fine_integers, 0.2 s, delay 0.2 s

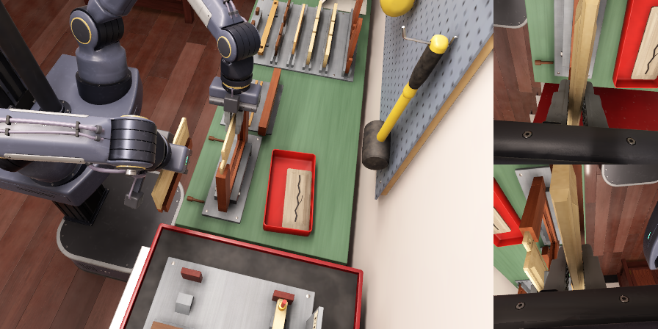R 417 -181 300, 0 44 -90, -100 -1 0, 14. L 504 -13 235, 0 -22 -97, 100 1 0, 13. Base. Camera 650 -566 972, -10 52 -85, 97 23 3
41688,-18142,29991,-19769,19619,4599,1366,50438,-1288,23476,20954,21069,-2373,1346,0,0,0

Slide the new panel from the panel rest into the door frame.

41675,-18146,30052,-19769,19615,4591,13,50410,-1197,21832,20856,20969,-2643,15,-1,-1,-1
